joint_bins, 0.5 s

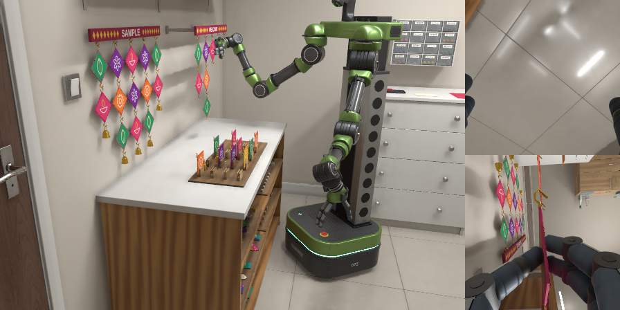R joints 46 47 105 59 -85 -124, 610 -435 1236, 56 80 -24, -82 56 -4, 0, tips 0 -6 145, 12 9 146, -12 7 147. L joints 41 32 52 -27 -114 -45, 442 593 634, 0 0 -100, -100 0 0, 126, tips 0 75 145, 12 -74 147, -12 -74 147. Torso joints 486. Base. Camera 1390 1824 1423, -35 -88 -32, -93 37 1

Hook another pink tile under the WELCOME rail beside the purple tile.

131 127 127 131 128 125 12 128 115 133 128 140 132 128 140 132 128 128 128 128 128 128 255 128 128 128 128 128 128 128 128 128 128 128 128 128
